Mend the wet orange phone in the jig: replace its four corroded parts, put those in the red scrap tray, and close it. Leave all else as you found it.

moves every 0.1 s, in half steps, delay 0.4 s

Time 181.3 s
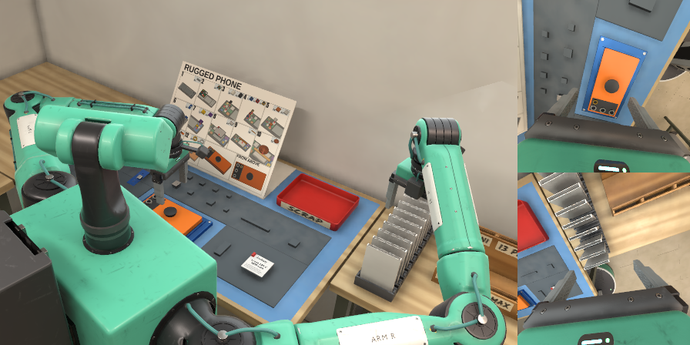C536 R592690472500600499572500430110e590673388 L451725532500600501451500413096e360676547

L497506496
L500500498
hold
hold
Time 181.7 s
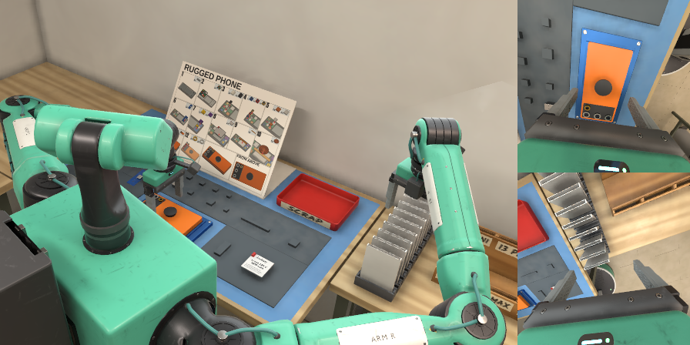C536 R592690472500600499572500430110e590673388 L447733528500600500444500417094e356678545

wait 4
L499496496
hold
hold
hold
L504512499
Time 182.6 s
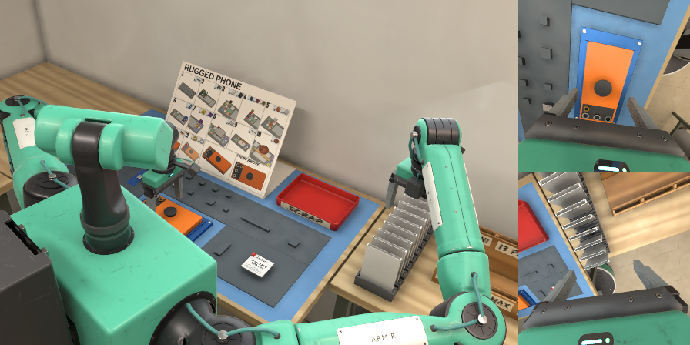C536 R592690472500600499572500430110e590673388 L447734528500600500444500417094e356678545

L508526499500502500500
L506534499
L500534500
L498522498
hold
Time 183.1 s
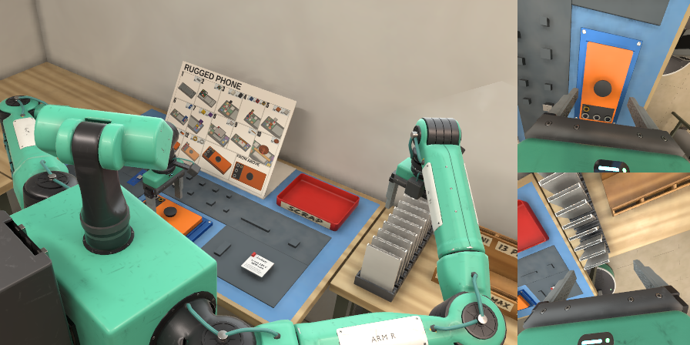C536 R592690472500600499572500430110e590673388 L448734528500600500444500417094e356679545

L500500498
L500498498500500500460
L500498498500500500460
L500498498502500500460
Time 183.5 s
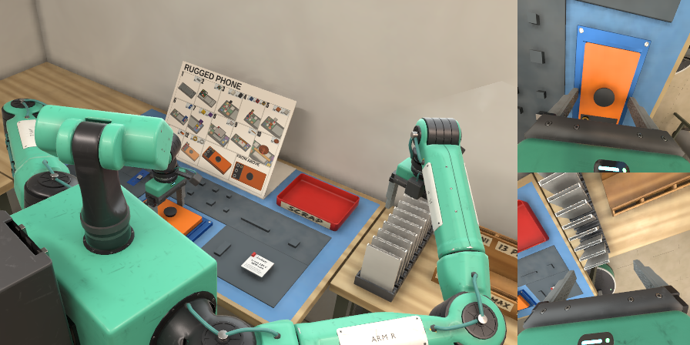C536 R592690472500600499572500430110e590673388 L448741528500600500444500417094e357681546

L499498496500500500490
L499498496500500500490
L500498498500496500490
L500496498502490500500
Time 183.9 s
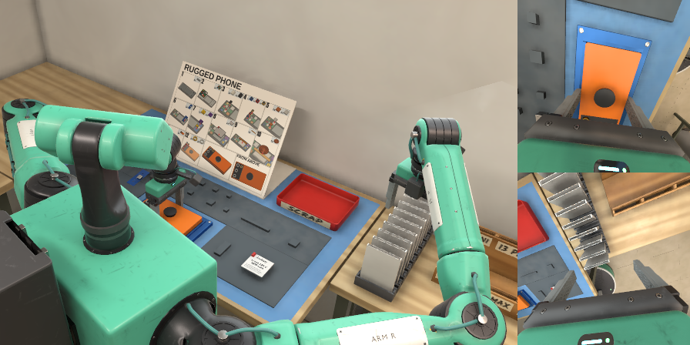C536 R592690472500600499572500430110e590673388 L449741529500600500444500417082e357681546

L497494496
L497494496500494500500
L497492496500498500500
L499494496500502500500
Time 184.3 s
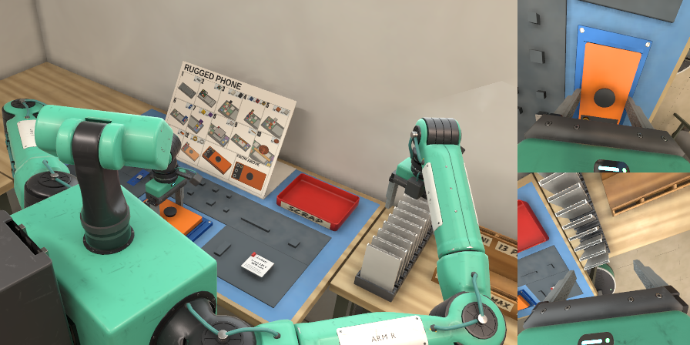C536 R592690472500600499572500430110e590673388 L449741529500600500444500417082e357681546

L500496498500504500500
hold
hold
hold
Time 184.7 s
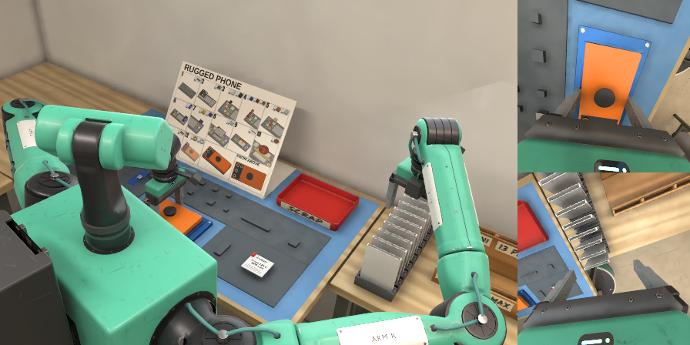C536 R592690472500600499572500430110e590673388 L448740528500600500445500417082e357681545

L496474499
L488454504
L461456522
L432470543
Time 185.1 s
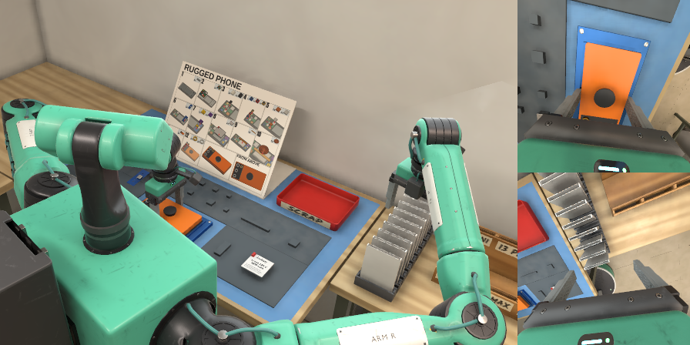C536 R592690472500600499572500430110e590673388 L448740528500600500443500418082e357681545

L413484554
L410494557
L410500557
L410498557
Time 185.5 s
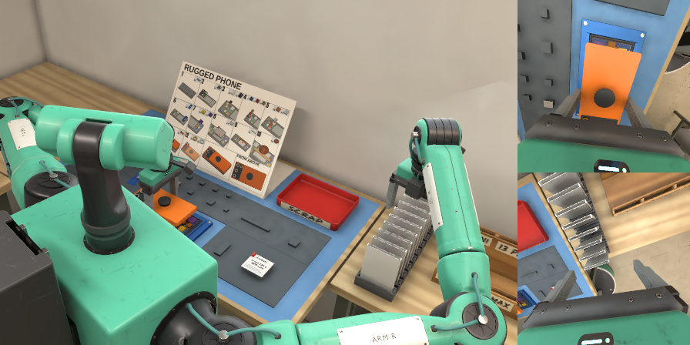C536 R592690472499600499572500430110e590673388 L443733532500600500443500418082e352678543

L410498557e442490440
L408498557e450494443
L410498557e457498448
L410498557
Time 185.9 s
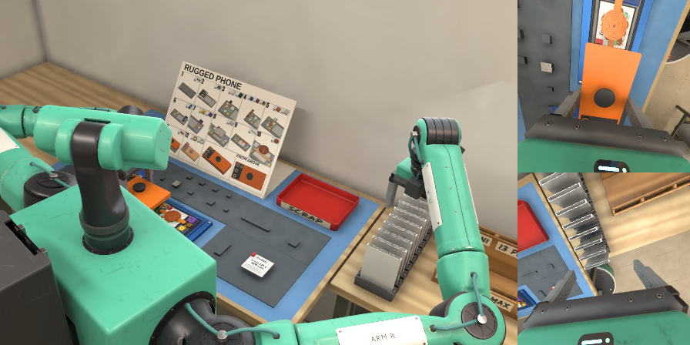C536 R592690472500600499572500430110e590673388 L424732545501600500443500418082e333674529

L410498557
L412500556
L417512552
L426528546
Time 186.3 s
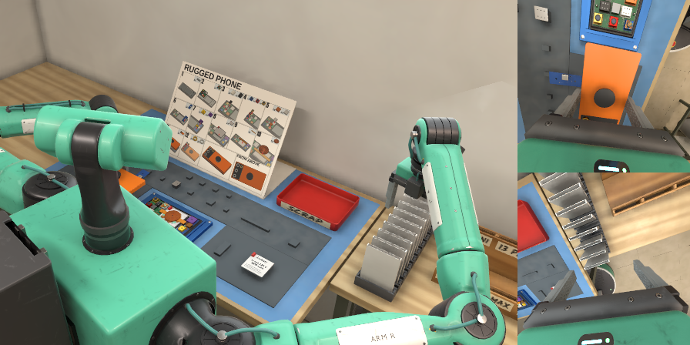C536 R592690472500600499572500430110e590673388 L404732557501600500443500418082e322672515

L452540528
L480542511e500504502
L494530501
L500516498
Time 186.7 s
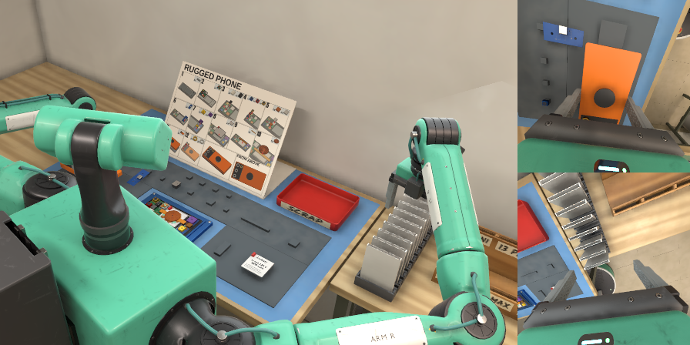C536 R592690472500600499572500430110e590673388 L385734569501600500443500418082e316670507

hold
hold
hold
L502502498500500500514
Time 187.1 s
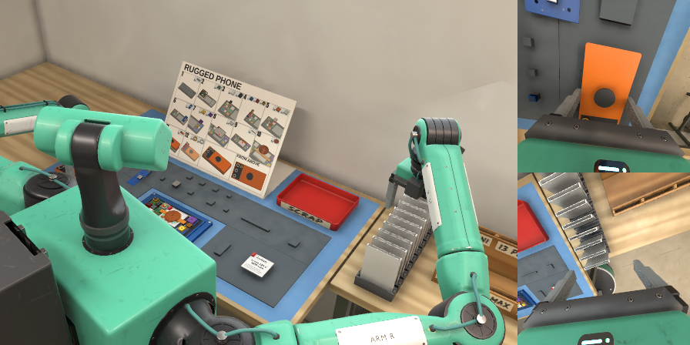C536 R592690472500600499572500430110e590674388 L381742572500600500443500418082e316670506

L502502498500500500512
hold
hold
L501482496
L503458495
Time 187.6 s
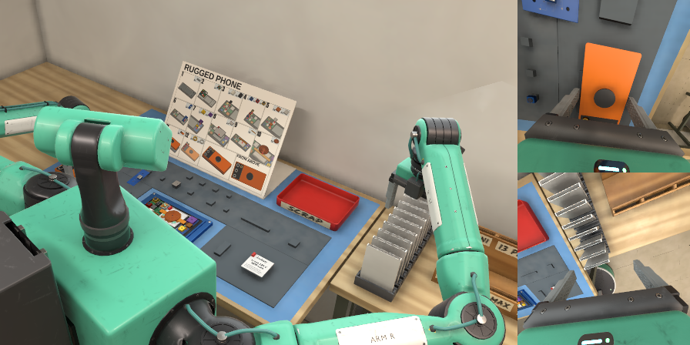C536 R592690472500600499572500430110e590673388 L381743572500600500443500418096e316670507

L522446482500500500494
L551450464
L577466449500500500494
L590484441
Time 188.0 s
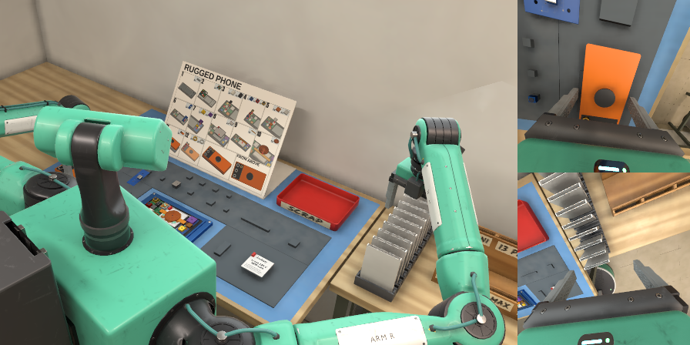C536 R592690472500600499572500430110e590673388 L381742572500600500443500418094e316670507

L593494437500500500494e525512543
L593498435e532518550
L593498437500500498494
L593498437
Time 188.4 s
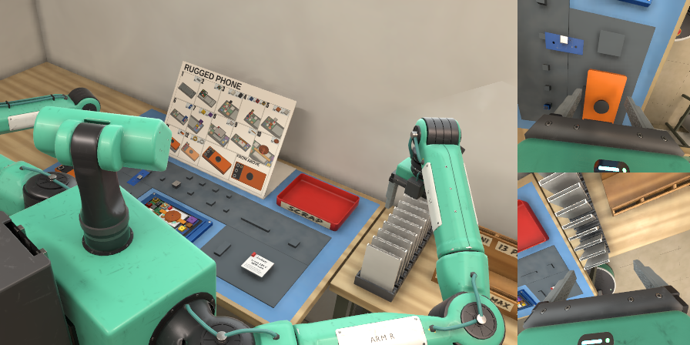C536 R592690472500600499572500430110e590673388 L393732564500600500443500418082e317670508

L595498436500500500494
L595498436
L593498437500500498494
L593498437
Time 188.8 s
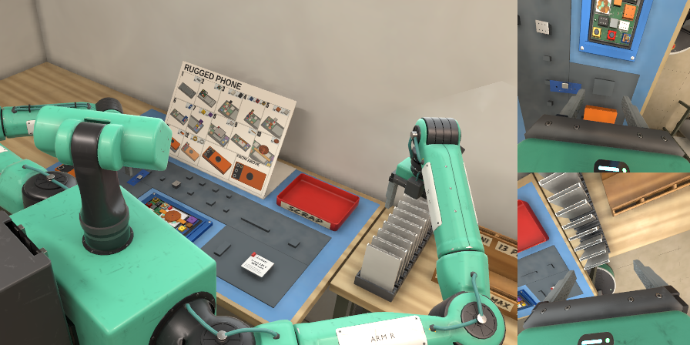C536 R592690472500600499572500430110e590673388 L413732551500600500443500418070e324673518

L591498437498500500494
L590500439e604516567
L571510450e587508549
L540522469e553510526
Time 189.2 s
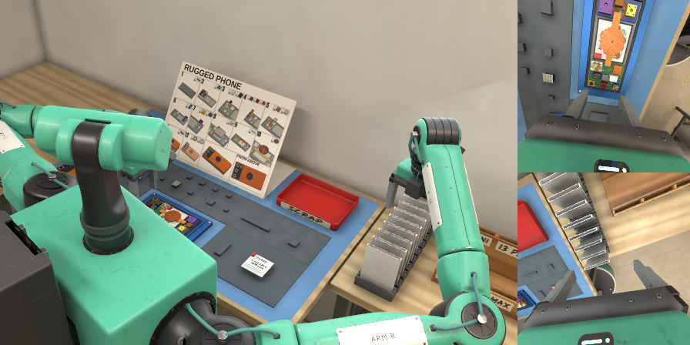C536 R592690472500600499572500430110e590673388 L434732538500600501444501417058e338675533

L514522488
L503512495
hold
hold
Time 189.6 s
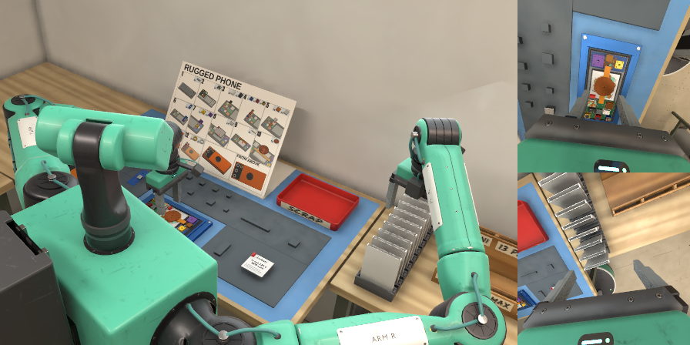C536 R592690472500600499572500430110e590673388 L451734527500600500444500417052e358678546

hold
hold
hold
hold
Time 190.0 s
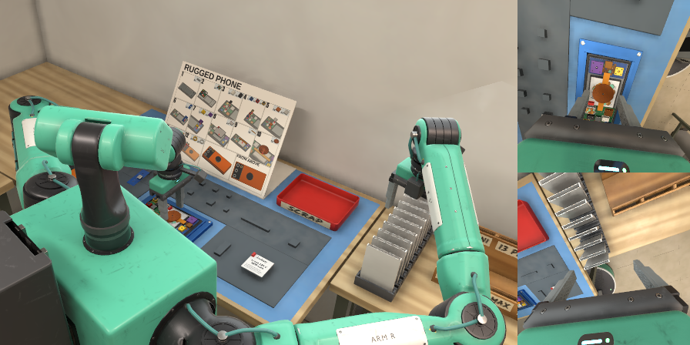C536 R592690472500600499572500430110e590673388 L452737526500600500444500417052e361680548

L498506500
L498512500
L498516498
L500514498
L500510498
L500504498
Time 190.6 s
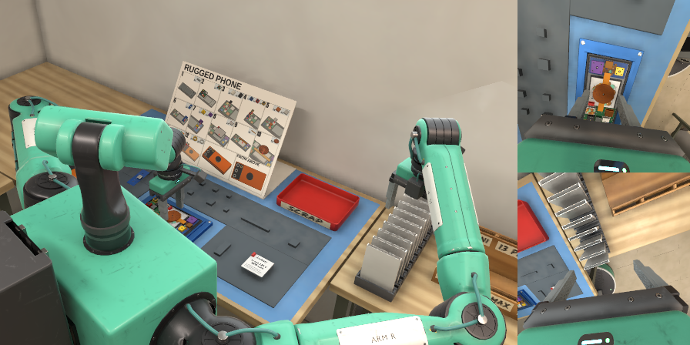C536 R592690472500600499572500430110e590673388 L452738526500600500444500417052e361680548

hold
hold
L500498498502500500494
hold
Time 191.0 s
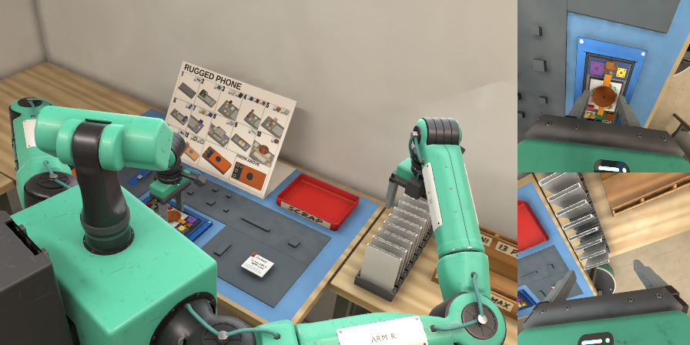C536 R592690472500600499572500430110e590673388 L452740526500600500444500417052e361681547

L500498498500500500494
hold
L500498498500500500494
hold
L500500498
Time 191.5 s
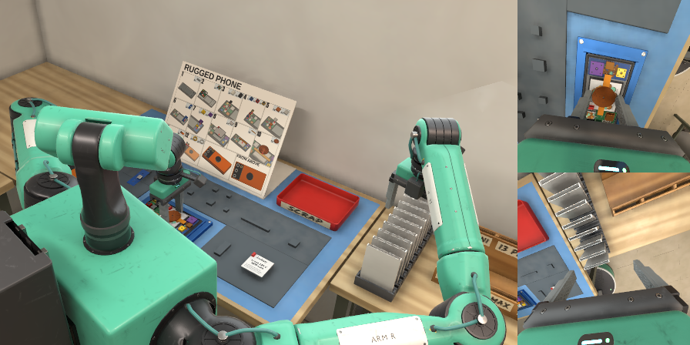C536 R592690472500600499572500430110e590673388 L452741526500600500444500417046e361681547

hold
L497502496
L497502492
L495500493
L495498493
L497496492
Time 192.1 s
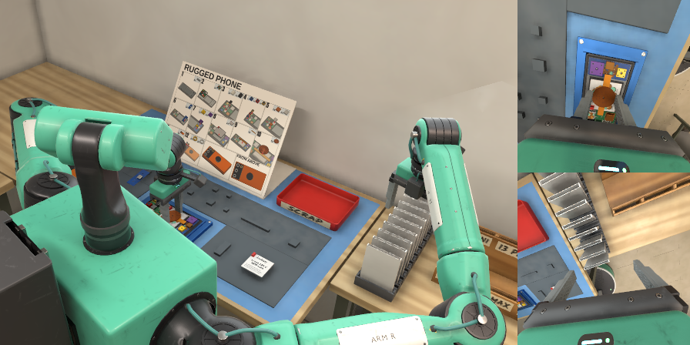C536 R592690472500600499572500430110e590673388 L452741526500600500444500417041e361681547

L500492500
L502492502
hold
hold
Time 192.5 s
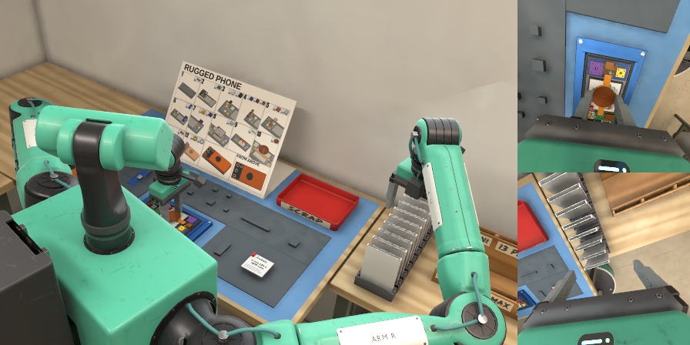C536 R592690472500600499572500430110e590673388 L451741526500600500444500417041e360681547

hold
L506474497
L517454495
L553460488
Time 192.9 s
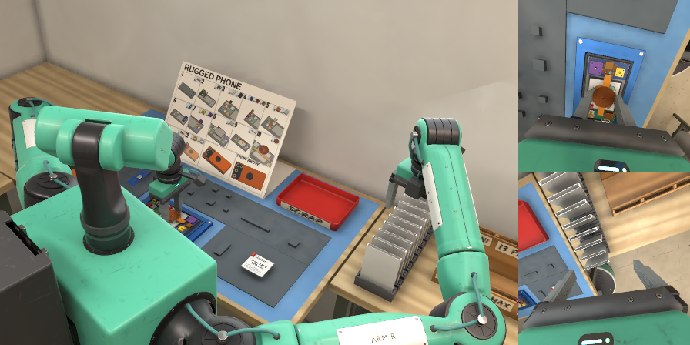C536 R592690472500600499572500430110e590673388 L451740526500600500444500417041e361681547

L588480480
L607492475e631506536
L609498475e632504526
L607498473e628506516
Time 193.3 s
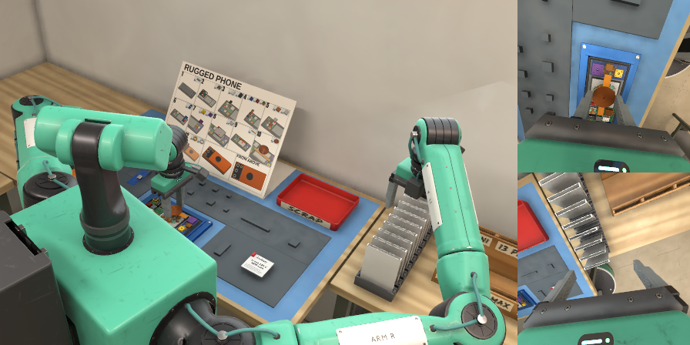C536 R592690472500600499572500430110e590673388 L453735526500600500444500417041e363680548

L605502473e619506510
L601516476
L588534480
L555548487
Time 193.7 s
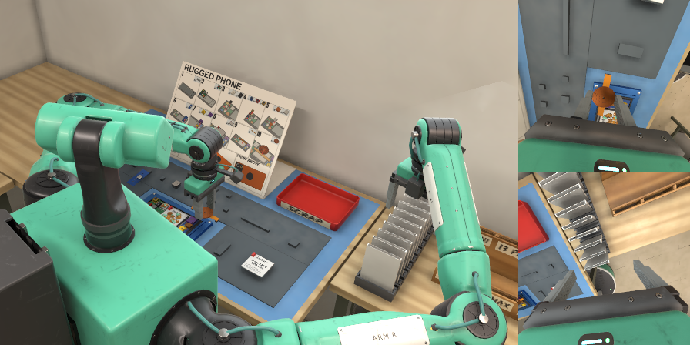C536 R592690472500600499572500430110e590673387 L474732521499600500444500417041e388681556

L521550495
L502536498
L498520500
hold
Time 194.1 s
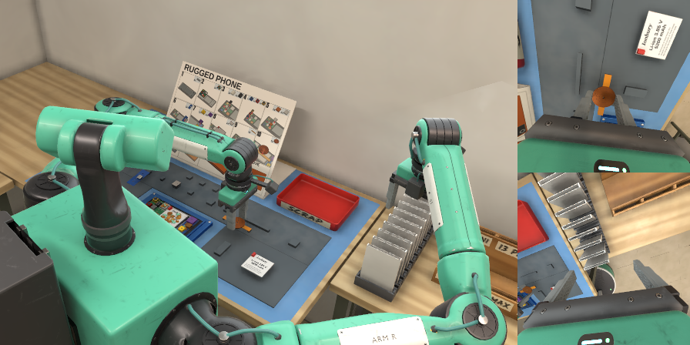C536 R592690472500600499572500430110e590673388 L497737516499600500444499417041e412683556

hold
hold
hold
L498498500
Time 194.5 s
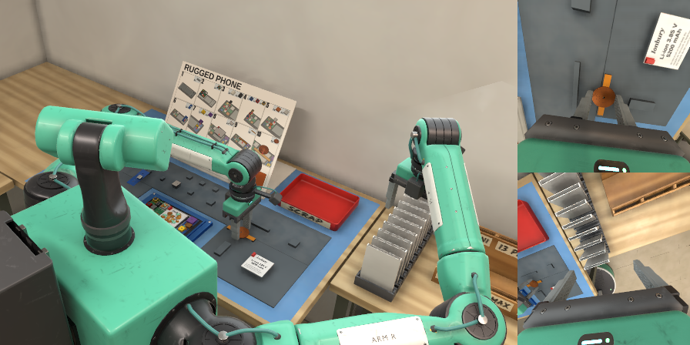C536 R592690472500600500572500430110e590673388 L499744516500600500444500417041e414688555

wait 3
L500500498500500500514
L500500498500500500511
L498498498
hold
hold
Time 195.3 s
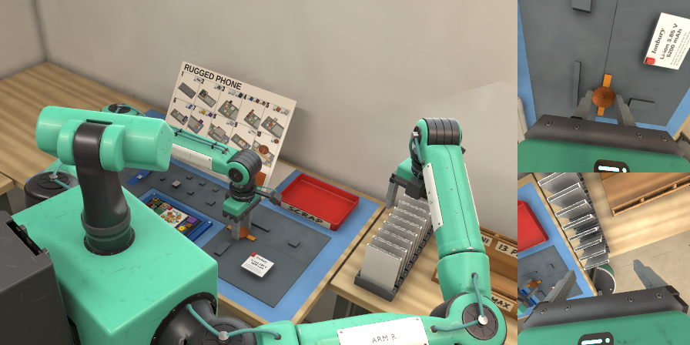C536 R592690472500600499572500430110e590673388 L499744516500600500444500417041e414688555

L498482500
L496462501
L476448504502500500505
L451444508
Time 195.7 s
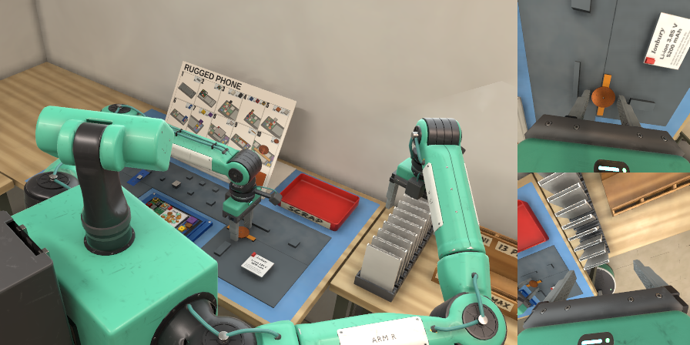C536 R592690472500600499572500430110e590673388 L499744516500600500444500417052e414688555

L427458514
L410480518498500500503
L402496522
L402498522500500500503
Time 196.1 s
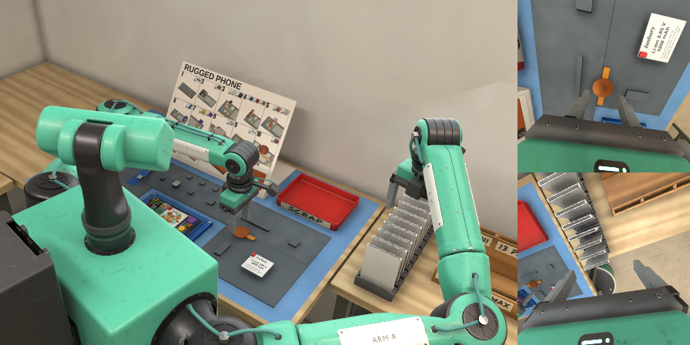C536 R592690472499600500572500430110e590673388 L495736517500600501444501417057e412685556

L402498520e392490483
L402500520500500500503e391484475
L408506519
L420512517
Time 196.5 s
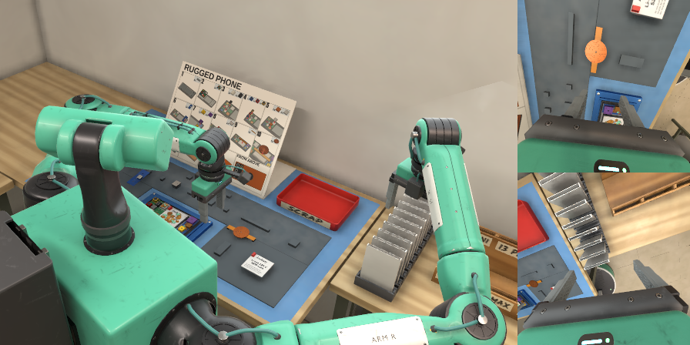C536 R592690472500600499572500430110e590673388 L477732521501600500444500417063e393682556

L445520511
L474526504
L494520501
hold
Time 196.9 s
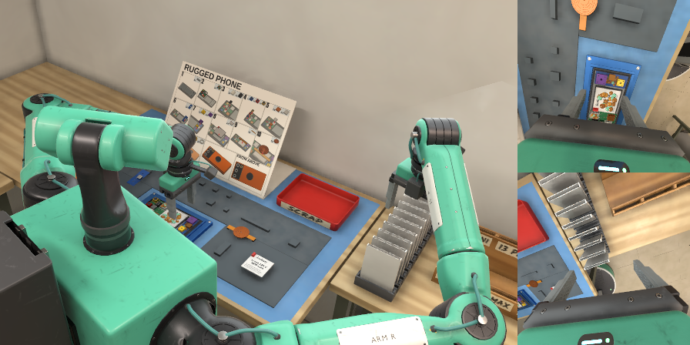C536 R592690472500600499572500430110e590673388 L457733525501600500444501417066e369679551

hold
L500498498
hold
hold
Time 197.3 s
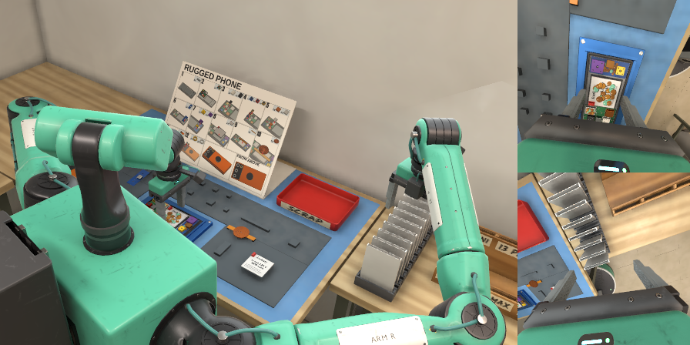C536 R592690472500600499572500430110e590673388 L451738527501600500444501417066e360680547

hold
L500504498
L500510498
L500514498
L500514498
L499510496
hold
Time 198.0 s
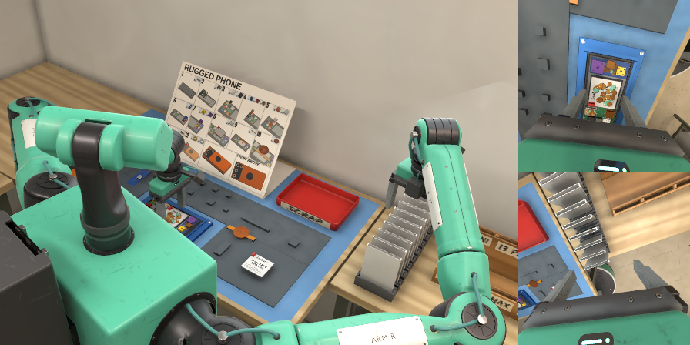C536 R592690472500600499572500430110e590673388 L451739527501600500444501417066e360680547

L500500498500502500500
L500500498500502500494
hold
L500498500500500500494
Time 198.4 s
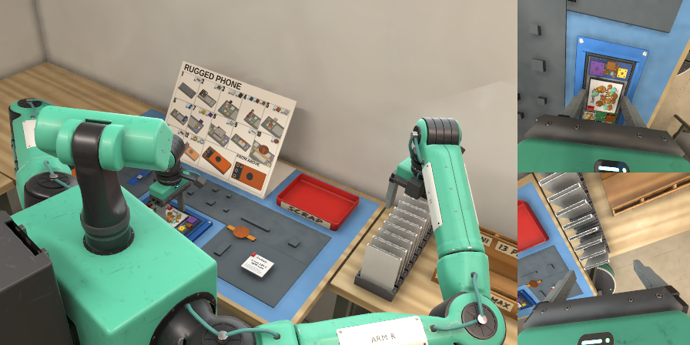C536 R592690472500600499572500430110e590673388 L452741527501600500444501417066e360681547

hold
L500500498500500500494
hold
L498498498
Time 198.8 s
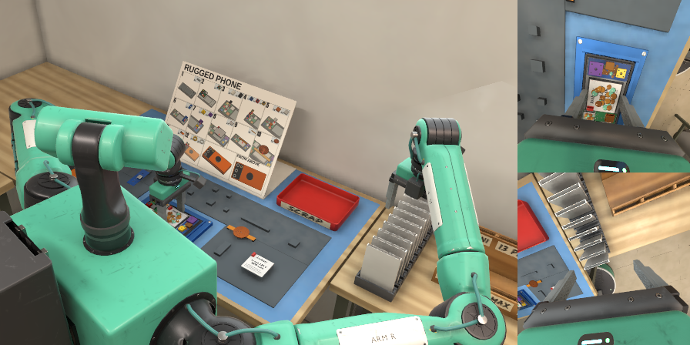C536 R592690472500600499572500430110e590673388 L452741526501600500443500418057e360681547

L498494498
L500488498
hold
L500494498
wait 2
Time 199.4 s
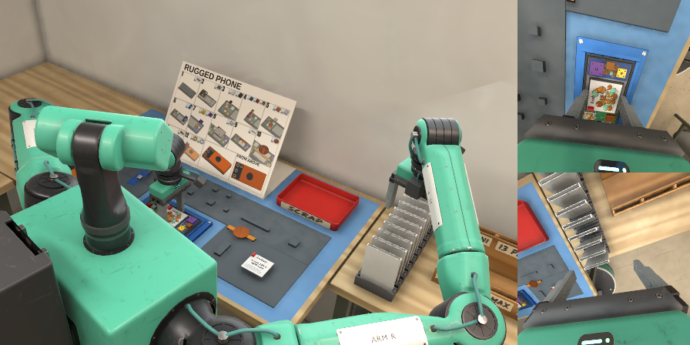C536 R592690472500600499572500430110e590673388 L452741527501600500443500418057e360681547

L502476498
L510454498
L541452504
L572464509
L593480512
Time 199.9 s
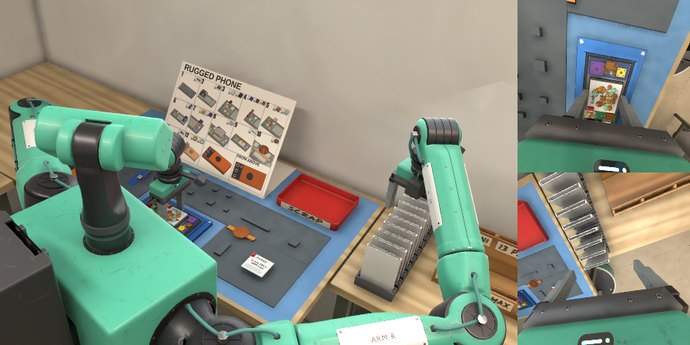C536 R592690472500600499572500430110e590673388 L452740527500600500443500418057e360681547

L601492512e608498529
L603498512e609500521
L603498512e606502516
L603498512e603502510
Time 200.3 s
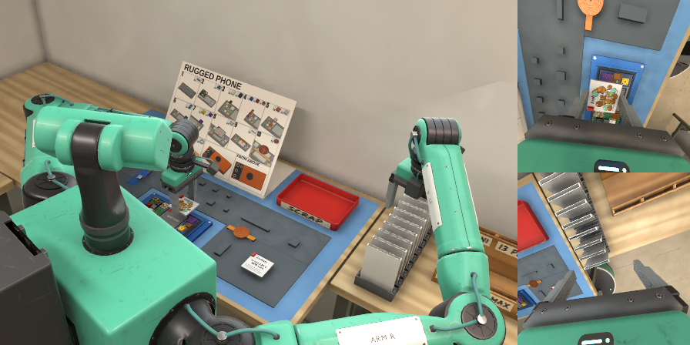C536 R592690472500600499572500430110e590673388 L462731528500600500443500418057e370680551

L603500514e602506504
L603496514
L601498512
L601498512
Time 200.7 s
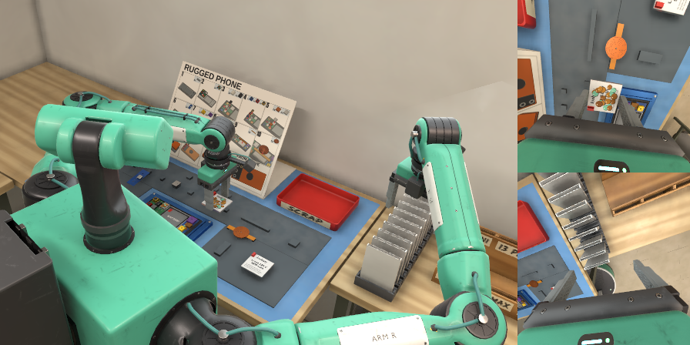C536 R592690472500600500572500430110e590673388 L482731531500600499443499418057e392680556

L603498514
L603498514
L603500514
L601498514e598494464
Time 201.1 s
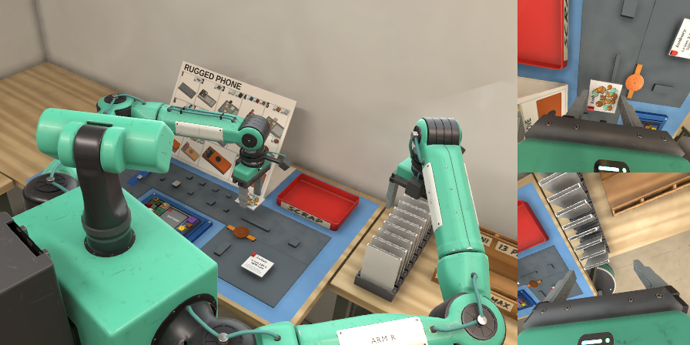C536 R592690472500600499572500430110e590674388 L507731534500600499443499418057e414681556

L601498514e599490460
L601500514
L600508515
L589524514
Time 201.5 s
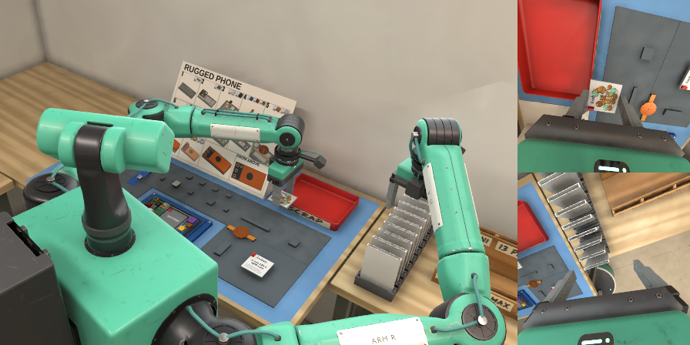C536 R592690472500600499572500430110e590674388 L527731537500600499443499418057e435681552

L569550511504500497500
L538558508
L513550504
L498534502
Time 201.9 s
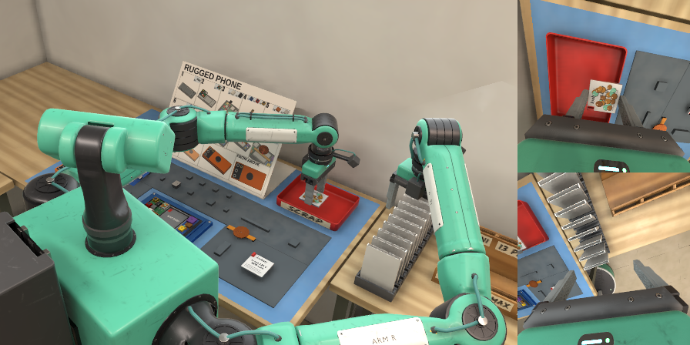C536 R592690472500600500572500430110e590674388 L552732540500600499443499418057e456680542

L496518501500500500500
L496506501
hold
hold
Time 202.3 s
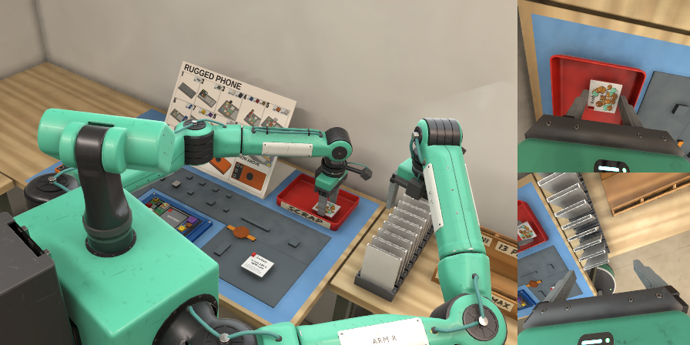C536 R592690472500600500572500430110e590674388 L560743541500600500443500418057e466685534

hold
L498500500500500500514
L498500500500500500509
hold
hold
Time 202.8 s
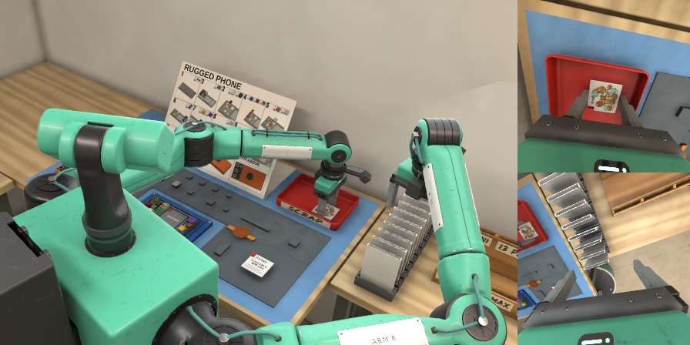C536 R592690472500600500572500430110e590674388 L559745541500600500443500418057e466686534

hold
hold
L496484499
L494462499
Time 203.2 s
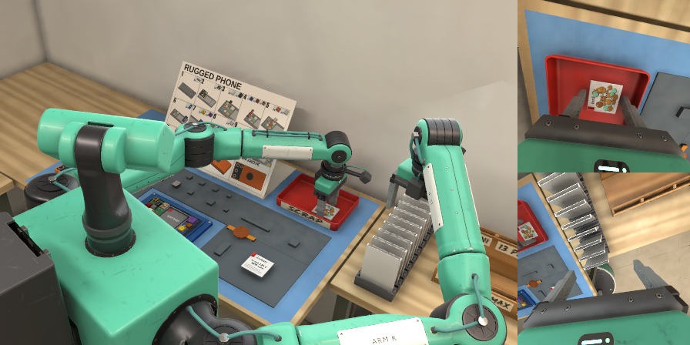C536 R592690472499600500572500430110e590674388 L560745542500600500443500418066e466686534

L476444500500500500497
L447438498500500500507
L418452497500500500496
L398476496e410492557
Re499500506 L388494495498500500497
